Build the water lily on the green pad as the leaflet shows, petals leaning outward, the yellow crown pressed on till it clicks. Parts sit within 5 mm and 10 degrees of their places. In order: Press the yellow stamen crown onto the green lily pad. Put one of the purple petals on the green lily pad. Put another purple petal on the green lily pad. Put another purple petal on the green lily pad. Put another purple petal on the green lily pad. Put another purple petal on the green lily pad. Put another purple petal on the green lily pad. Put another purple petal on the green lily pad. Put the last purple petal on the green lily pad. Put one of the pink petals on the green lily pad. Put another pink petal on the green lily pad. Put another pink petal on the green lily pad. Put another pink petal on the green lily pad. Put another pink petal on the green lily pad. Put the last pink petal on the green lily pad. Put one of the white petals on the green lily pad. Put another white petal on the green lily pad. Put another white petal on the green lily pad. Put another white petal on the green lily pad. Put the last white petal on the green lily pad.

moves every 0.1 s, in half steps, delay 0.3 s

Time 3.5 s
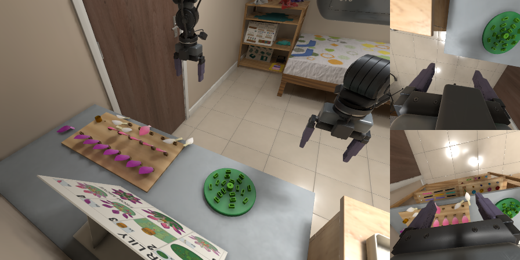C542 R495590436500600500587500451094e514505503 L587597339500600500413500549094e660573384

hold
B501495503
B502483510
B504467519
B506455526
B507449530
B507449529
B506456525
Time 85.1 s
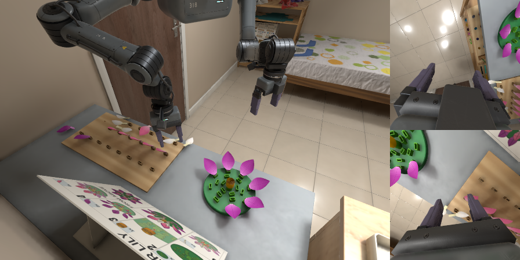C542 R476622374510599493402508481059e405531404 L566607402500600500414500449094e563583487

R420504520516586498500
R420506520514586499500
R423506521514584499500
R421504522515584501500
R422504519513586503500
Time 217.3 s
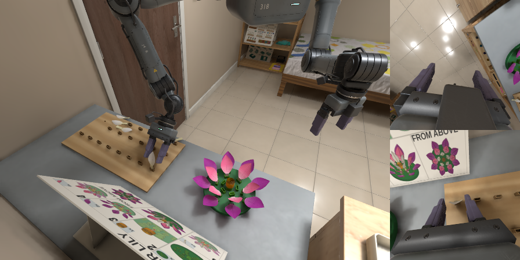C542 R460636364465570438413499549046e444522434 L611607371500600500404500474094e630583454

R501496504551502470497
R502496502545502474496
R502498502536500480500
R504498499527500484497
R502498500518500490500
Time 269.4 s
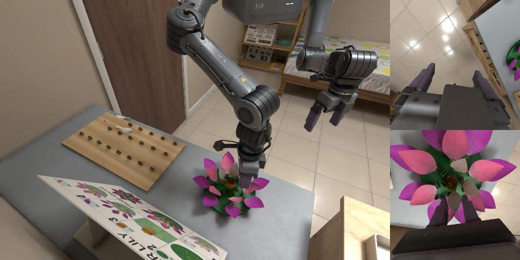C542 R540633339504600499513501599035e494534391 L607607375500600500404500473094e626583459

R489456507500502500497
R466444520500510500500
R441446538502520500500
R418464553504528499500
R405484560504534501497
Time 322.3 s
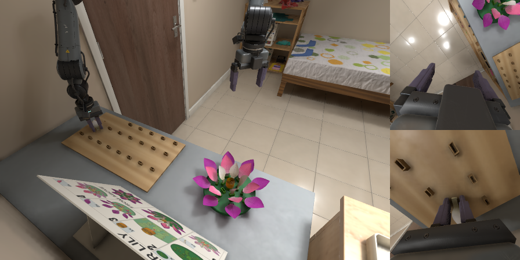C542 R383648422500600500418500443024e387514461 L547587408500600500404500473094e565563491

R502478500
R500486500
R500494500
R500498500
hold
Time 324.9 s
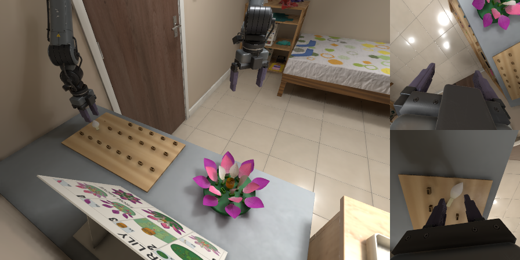C542 R377637429500600500534500594044e380506471 L547587408500600500404500473094e565563491

R498508500500546500500
R498514509502530500500
R500512502500514500500
R498510500500504500500
hold
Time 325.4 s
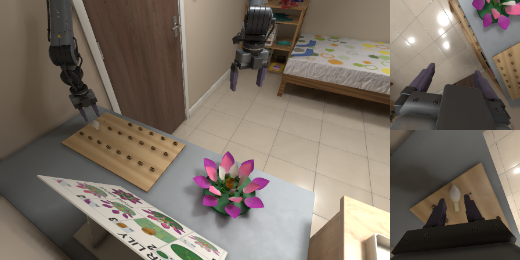C542 R376639431499600500580500560044e380505472 L547587408500600500404500473094e565564491

R500504500
hold
hold
hold
R500514498
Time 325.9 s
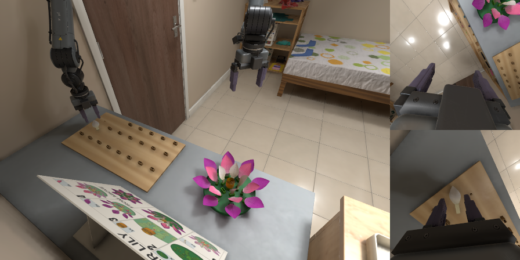C542 R376641431500600500583500556044e381507471 L547587408500600500404500474094e565564491

R502526498
R504528499
R500524500
R498522500498500500500
R500520500
R500512500
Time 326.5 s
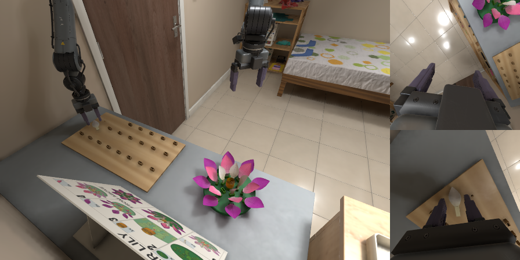C542 R377645431500600500582500557044e382510469 L547587408500600500404500473094e565564491

hold
hold
R500500500500500500497
hold
hold
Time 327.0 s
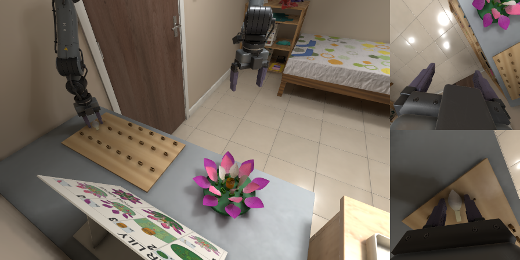C542 R376649430499600499582501557044e384514468 L547587408500600500404500473094e565564491

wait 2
R500500500500500500497
hold
R500500500500500500497
hold
R500500500500500500497
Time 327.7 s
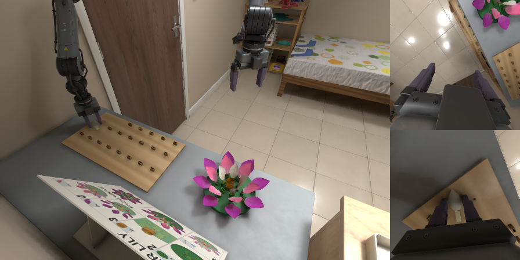C542 R376649430500600499583501557038e384514468 L547587408500600500404500473094e565564491

hold
R500500500500500500497
hold
hold
hold
hold
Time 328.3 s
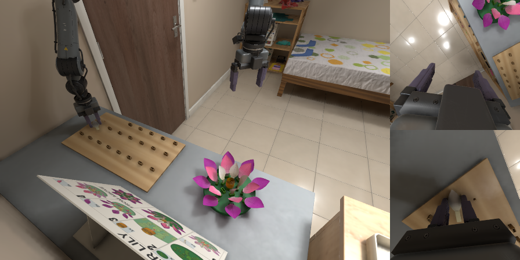C542 R376649430500600499583501557031e384514468 L547587408500600500404500473094e565564491

R505478495498496502500
R513458485495488505500
R531456462486470511500
R551464442478452519500
R566476428473442526500
R571484421470438531500
R574488420473436537500e516516472
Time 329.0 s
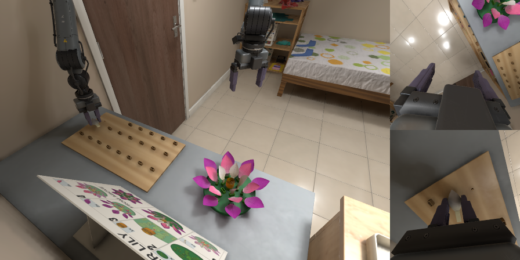C542 R381641425494599491572511569031e381508470 L546587408500600500404500474094e565564491

R574488420477438542500e523526464
R575484414477440546500
R572486420479442552500
R573486422482446555500
R575486422484450559500
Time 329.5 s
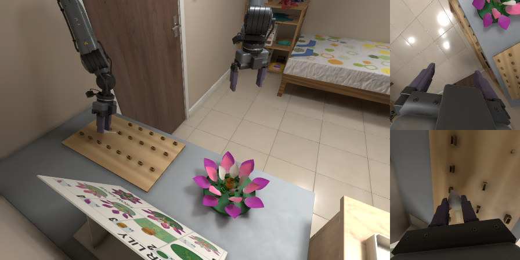C542 R401637403477588458513545588031e384511465 L547587408500600500404500473094e565564491

R574484420485454563500e573542431
R575484422488456566500e589536421
R575482422491462570500e603534422
R571484425491468570500
R565486434491474561500
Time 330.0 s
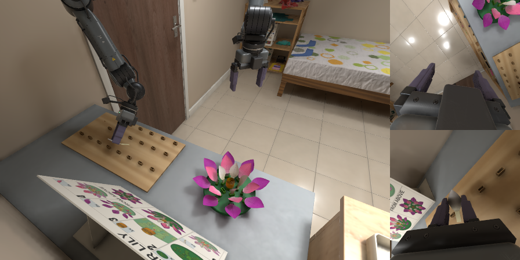C542 R422632382462562431446545571031e398523451 L547587408500600500404500473094e565564491

R554490447495480552500
R539498463496488538500
R525506476497492525500
R512512489499496513500
R502510498
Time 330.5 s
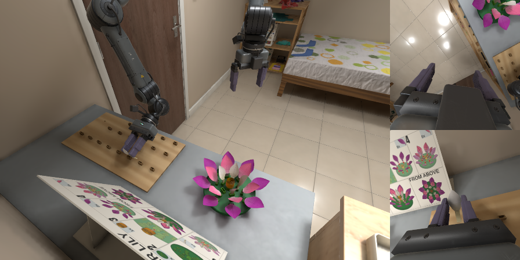C542 R439629364455532417414508550031e426531435 L547587408500600500404500473094e565564491

R498506500
R500504500
hold
hold
hold
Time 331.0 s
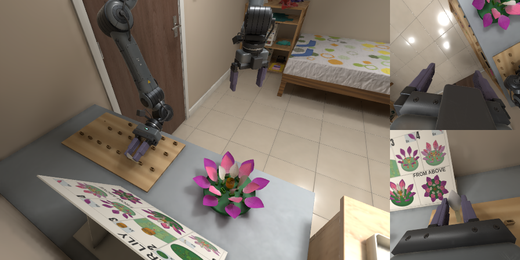C542 R441631362454527415412501548031e433536435 L547587408500600500404500474094e565564491

R498506502
R498512502
R500516502
R502514500
R503510503
R503504505502498500500
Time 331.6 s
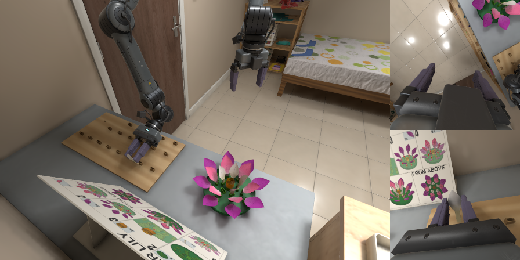C542 R441633362454527415412501548031e434537435 L547587408500600500404500473094e565564491

R504498509
R505494511500500500500
R507496513
R509498514
R507498515
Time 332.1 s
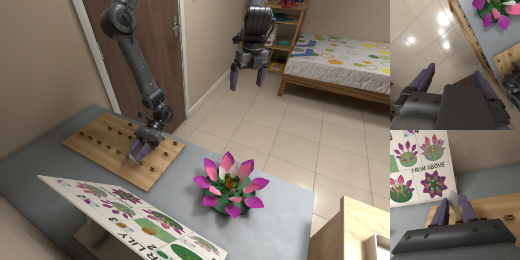C542 R442634364455528415412501547031e435538436 L547587408500600500404500474094e565564491

R507498515
R507498513
R507500511
R506500507
R503500503
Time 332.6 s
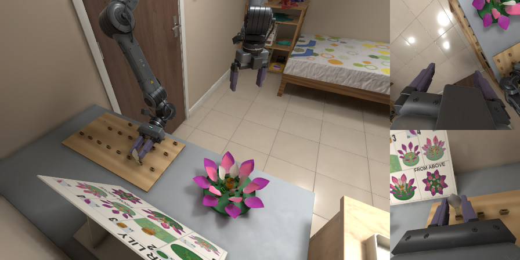C542 R444633368455528415412501547031e434537435 L547587408500600500404500473094e565564491

R500494498
R497490497
R498486498
R500484502
R503488505497500503500
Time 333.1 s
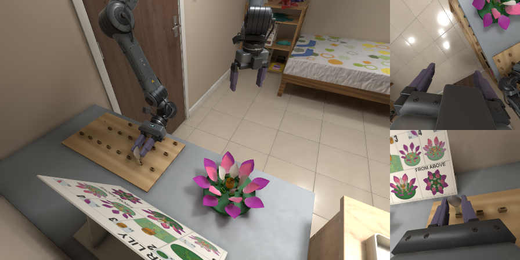C542 R445632369455528415412501547031e434537435 L547587408500600500404500473094e565564491

R506492509495500503500
R508496508495500503500
R506498507495500503500
hold
hold
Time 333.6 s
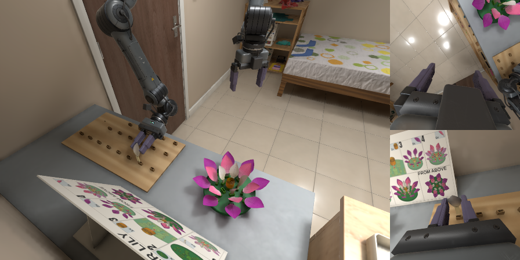C542 R446629370455525415412501547031e433535434 L547587408500600500404500473094e565564491

R500500502
hold
hold
hold
R502506500498502500500
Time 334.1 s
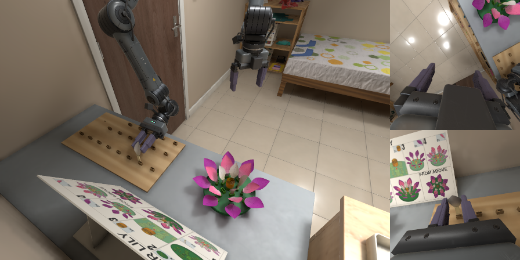C542 R446629371454523414412501547031e434536434 L547587408500600500404500473094e565564491

R503512503498504500500
R503516505498504500500
R500518502
R498518500
R500516500
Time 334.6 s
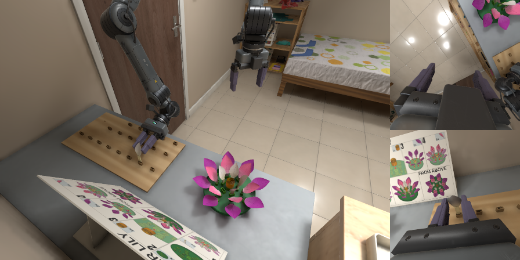C542 R447631371453522415413501549031e436538435 L547587408500600500404500473094e565564491

R500512500
R500504500
hold
hold
hold
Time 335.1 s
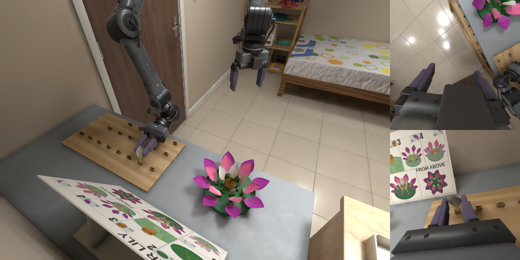C542 R447635371452521415413501549031e438542437 L547587408500600500404500473094e565564491

hold
R500500500500500500515
hold
hold
hold
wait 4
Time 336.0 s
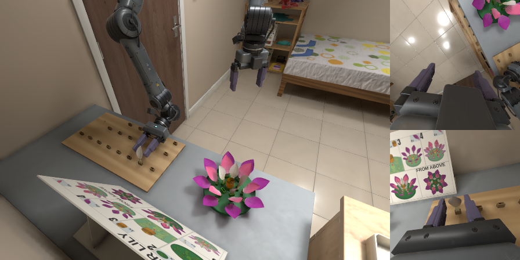C542 R447635371452521415413501549046e438542437 L547587408500600500404500473094e565564491

R500502500509500496500
R500504500520500489500
R498504498529500483500
R500506500538500477500
R502506502545500474500
R503504503549500473500
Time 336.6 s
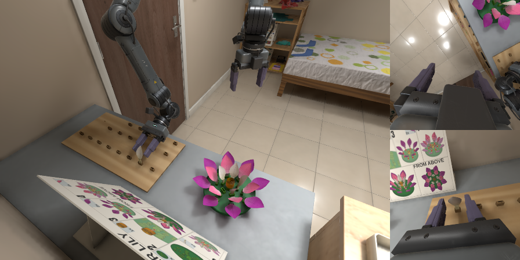C542 R447635371453532418413501549046e434539437 L547587408500600500404500473094e565564491

R503502503549498473500
R503500503549498471500
R500500502549500471500
R500500502551500472500
R501500504551500472500
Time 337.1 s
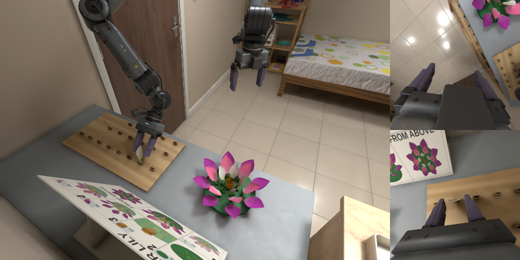C542 R447636372467574441413500549046e416533442 L547587408500600500404500474094e565564491

R501498504547502473497
R500498502542502476496
R502498502535500482500
R502498502524500487500
R500498502516500490497
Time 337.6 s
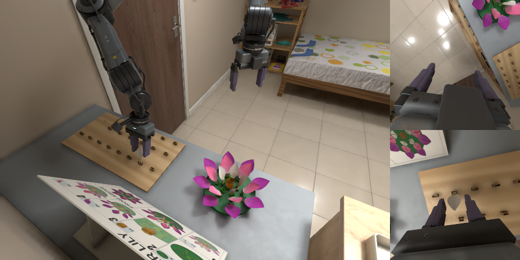C542 R447636373489598481413500550046e417531440 L547587408500600500404500473094e565564491

R498500502511500495500
R502500498506500499500
hold
R500500500502500500500
hold
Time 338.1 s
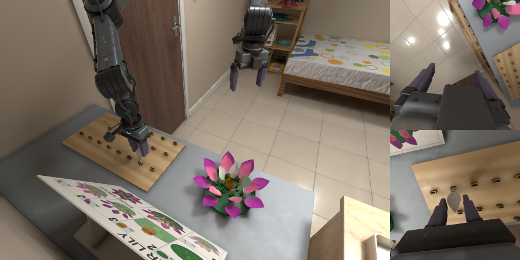C542 R448636373499600499413500549039e426530434 L547587408500600500404500474094e565564491

hold
hold
R498500500
R498500498498500500497
R498500498498500500496
hold
